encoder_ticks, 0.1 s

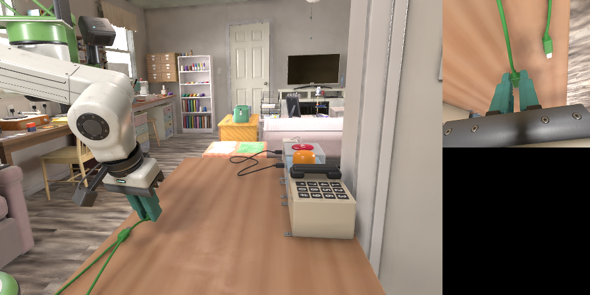R joints 111 102 -104 104 122 -64 -72, 581 -426 913, 25 33 -91, -80 60 0, 15. Torso joints 364. Base. Camera 583 -979 1171, 25 94 -24, 96 -27 -3
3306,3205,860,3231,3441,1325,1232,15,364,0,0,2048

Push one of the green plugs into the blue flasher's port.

3295,3235,849,3303,3415,1417,1400,0,364,0,0,2048
